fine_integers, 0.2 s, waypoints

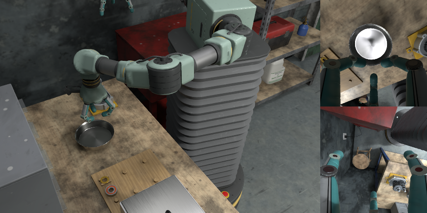R 388 -350 1187, 0 0 -100, 0 100 0, 142, tips 0 -82 147, 71 41 147, -71 41 147. L 559 210 1022, 0 0 -100, 26 -97 0, 36, tips 0 26 133, 23 -13 133, -23 -13 133. Base. Camera 565 1104 1812, -20 -73 -65, -97 26 1
38760,-35045,118695,24,31413,44,14210,0,-8182,14668,7070,4080,14674,-7070,4081,14674,55900,20991,102159,31146,4081,49,3590,0,2571,13279,2273,-1319,13290,-2259,-1257,13288,0,0,0

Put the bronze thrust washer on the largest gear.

38761,-35012,118695,20,31425,32,14210,0,-8180,14669,7068,4079,14675,-7068,4080,14675,56185,28057,100233,31137,4188,50,3608,0,2548,13277,2294,-1341,13304,-2269,-1253,13298,2,-4,-1
